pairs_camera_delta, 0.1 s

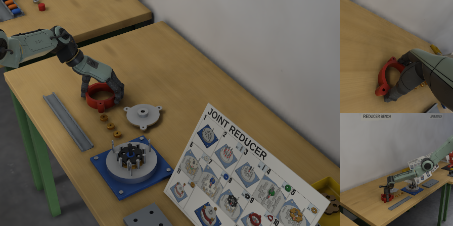R -238 -67 1802, 0 76 65, 100 4 -5, 104, tips 19 -6 149, 28 119 150, 5 117 150, -16 114 145. Base. Camera 1975, 0 -76 -66

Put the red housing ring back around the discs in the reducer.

position x=+0 y=+0 z=-1 rotation rx=+0.0 ry=-0.2 rz=+0.3 grip=-15 thumb thumb_x=+2 thumb_y=+49 thumb_z=+1 index index_x=-1 index_y=-30 index_z=+3 middle middle_x=+1 middle_y=-19 middle_z=-1 ring ring_x=+0 ring_y=+0 ring_z=+0 | base forward=+0 left=+0 turn_left=+0.0
